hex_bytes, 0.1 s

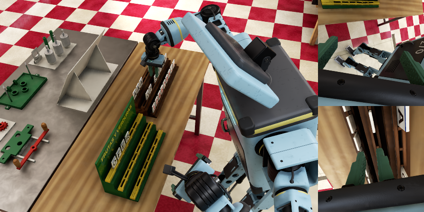R -75 1098 1259, 0 100 0, -95 0 31, 20. L 50 839 504, -14 71 69, 65 -46 60, 110. Base. Camera 1253, -3 73 68, 100 4 0

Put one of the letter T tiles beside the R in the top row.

6DD82483480380B802D1A800800800800800800000800800800
